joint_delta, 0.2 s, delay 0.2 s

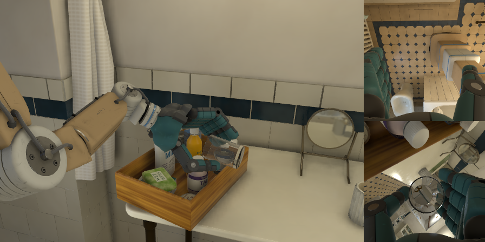R joints -5 26 98 -32 -76 35, 429 -616 180, 30 -81 -50, 78 -10 62, 54, tips 0 -41 180, 43 38 183, 14 38 183, -14 39 183, -43 38 183. L joints 7 74 144 -94 107 -34, 280 338 379, 0 0 -100, 0 -100 0, 156, tips 0 97 180, 43 -93 183, 14 -93 183, -14 -93 183, -43 -93 183. Torso joints 685. Camera -336 -769 600, 87 28 -40, 31 -95 0

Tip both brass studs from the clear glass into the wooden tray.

R507422449305531507485t500513497i500494499m500494499r500494499l500494499 L499505501502495500500
